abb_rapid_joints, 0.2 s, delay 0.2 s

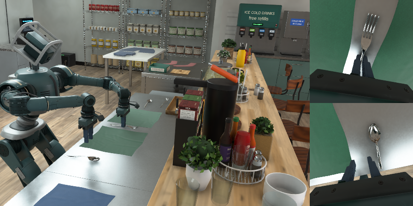R joints 105 44 -103 99 -80 86 -126, 471 -202 84, -1 0 -100, 0 -100 0, 34. L joints 79 37 -79 90 81 -94 53, 505 182 14, 0 1 -100, 3 -100 -1, 7. Torso joints 320. Base. Camera 1153 -1411 749, -26 91 -32, 96 29 4
T_ROB_R: MoveAbsJ [104.7,44.3,-102.9,99.4,-79.7,85.9,-126.4], vmax, fine, tool0;
T_ROB_R: g_MoveTo 34.3;
T_ROB_L: MoveAbsJ [78.6,37.3,-79.4,89.9,80.6,-94.3,53.4], vmax, fine, tool0;
T_ROB_L: g_MoveTo 6.6;
Set_torso [319.7];
Set_base [0.0,0.0,0.0];

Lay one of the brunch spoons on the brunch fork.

T_ROB_R: MoveAbsJ [103.3,48.7,-103.9,101.3,-82.2,85.0,-130.7], vmax, fine, tool0;
T_ROB_L: g_MoveTo 0.4;
Set_base [-0.1,0.1,0.0];
